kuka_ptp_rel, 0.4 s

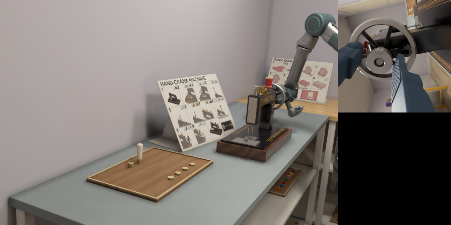R joints 51 51 114 64 97 132, 434 -145 169, 40 92 1, -43 20 -88, 49. Torso joints 167. Base. Camera 759 1748 521, 8 -97 -23, -99 -10 5

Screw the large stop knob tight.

PTP_REL {A1 -1.03, A2 0.78, A3 -3.14, A4 1.06, A5 0.74, A6 -48.55}
